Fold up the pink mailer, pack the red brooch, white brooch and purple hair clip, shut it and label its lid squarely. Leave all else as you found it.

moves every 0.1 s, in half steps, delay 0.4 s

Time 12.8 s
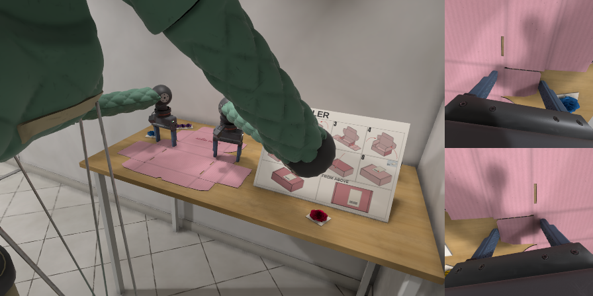C527 R508641509498600504405496531086e547570386 L441641541505600501417504555086e331585472

R501498514502534506500 L510498510497466492500
R503496513501532504500 L509496511496470495500
R498488507501516502500 L507488502499484498500
R490478503500500500500 L505480494501500502500
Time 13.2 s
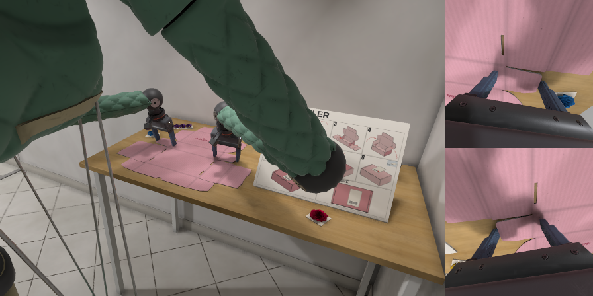C527 R507640508505596527406495535085e548572376 L441640540517596521414504551086e323587465

R483470501496490501500 L507470487498510504500
R478466501490486503500 L513466485492514506500
R474466505485486507500 L521466484483512508500
R467472510482488509500 L527474482480510510500
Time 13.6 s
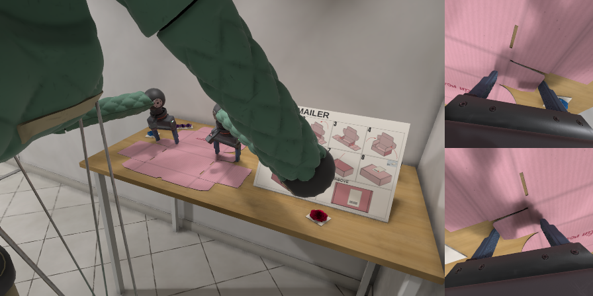C527 R509640511508596526415493552086e544575377 L442640543516596523406507534086e327590462

R458478517479492511500e483492566 L539478478477508510500
R449486522481496515472e474496568 L548484473476506505472
R450482523487498523500 L549480475474502495500
R458474517495498529461 L540476477475500487460
